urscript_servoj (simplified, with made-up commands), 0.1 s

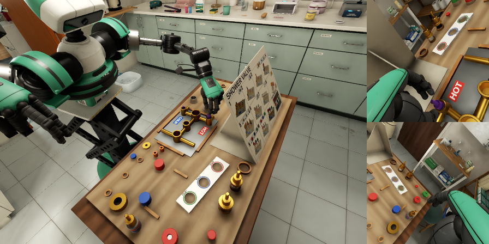R joints 58 137 -24 120 130 -64 5, 350 -411 360, 0 0 -100, 100 0 0, 96, tips 15 -12 123, 23 106 124, 6 106 125, -10 40 66, -21 39 60. L joints 83 32 -69 87 71 -64 6, 603 32 108, 0 0 -100, -70 71 0, 25, tips 15 -27 124, 24 -67 126, 6 -67 126, -10 -41 61, -21 -39 56. Torso joints 203. Base. Camera 738 -545 604, -30 66 -69, 94 34 -8
right: servoj([1.0123, 2.3937, -0.4231, 2.0860, 2.2706, -1.1098, 0.0821])
right: rq_move(0)
right: set_thumb([0.015, -0.012, 0.123])
right: set_index([0.023, 0.106, 0.124])
right: set_middle([0.006, 0.106, 0.125])
right: set_ring([-0.010, 0.040, 0.066])
right: set_little([-0.021, 0.039, 0.060])
left: servoj([1.4473, 0.5548, -1.2027, 1.5190, 1.2357, -1.1150, 0.1126])
left: rq_move(187)
left: set_thumb([0.015, -0.027, 0.124])
left: set_index([0.024, -0.067, 0.126])
left: set_middle([0.006, -0.067, 0.126])
left: set_ring([-0.010, -0.041, 0.061])
left: set_little([-0.021, -0.039, 0.056])
set_torso([0.203])
set_base([0.000, 0.000, 0.0000])

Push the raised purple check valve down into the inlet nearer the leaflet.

right: servoj([1.0116, 2.3939, -0.4222, 2.0866, 2.2706, -1.1096, 0.0830])
right: set_middle([0.005, 0.106, 0.125])
left: servoj([1.4590, 0.5843, -1.1838, 1.5475, 1.2572, -1.1417, 0.1087])
left: rq_move(189)
left: set_thumb([0.015, -0.026, 0.125])
left: set_index([0.023, -0.067, 0.126])
left: set_middle([0.007, -0.067, 0.126])
left: set_ring([-0.010, -0.040, 0.066])
left: set_little([-0.021, -0.039, 0.059])
